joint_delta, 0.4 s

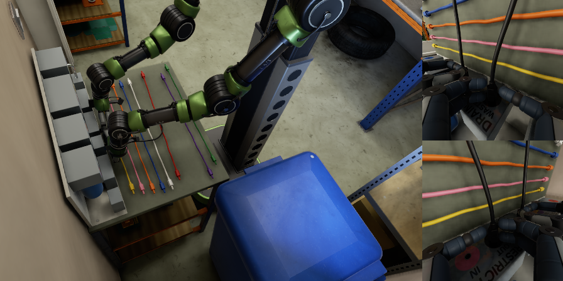R joints -11 21 56 -5 -69 -74, 609 -45 43, 16 60 -79, -6 80 60, 18, tips 0 -18 129, 12 17 131, -12 16 131. L joints -14 22 55 -6 -67 -73, 612 25 43, 16 -60 -78, 9 80 -59, 18, tips 0 18 129, 12 -17 131, -12 -17 130. Torso joints 767. Base. Camera 640 678 1084, -33 -42 -84, -89 43 14

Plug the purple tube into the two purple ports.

R516397695491397521499t500500500i500501500m500500500 L517395698494393519499t500500500i500500500m500500500 B500500500
